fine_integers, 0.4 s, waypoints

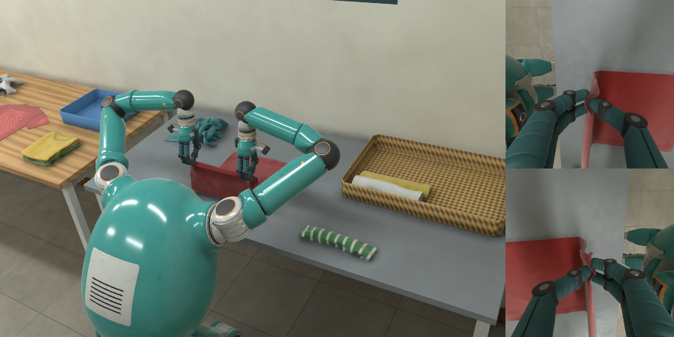R 370 -120 160, -10 1 -100, -100 -1 10, 0, tips 0 -6 143, 12 8 145, -12 8 145. L 370 124 160, -9 -1 -100, 100 2 -9, 0, tips 0 7 143, 12 -8 145, -12 -9 145. Base. Camera -796 -928 1153, 68 46 -56, 50 -86 -10
36976,-11991,15973,21860,-21662,-1162,0,0,-630,14266,1152,831,14493,-1151,794,14537,37027,12356,15980,-21618,-21969,1140,0,0,669,14295,1151,-846,14550,-1152,-850,14518,0,0,0

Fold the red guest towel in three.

36109,-12140,15140,21606,-21470,-1525,0,0,1198,13211,1152,-700,13753,-1151,-778,13780,36160,12422,15171,-21393,-21765,1439,0,0,-1203,13230,1152,726,13776,-1151,726,13747,2,-18,0
